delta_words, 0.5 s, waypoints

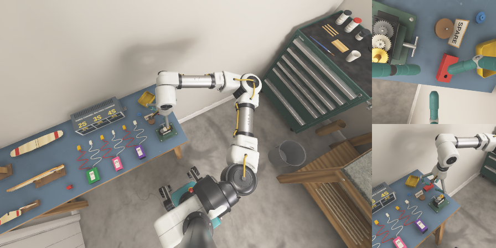R -130 833 380, -17 96 20, -24 -24 94, 46, tips 0 -29 167, 25 15 167, -26 15 167. Camera 890, 0 93 36, 100 0 0

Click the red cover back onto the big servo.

R left 20 down 50 away 52 tipnear 11 ccw 12 tipright 11 open 1t500500500i500500500m499500500
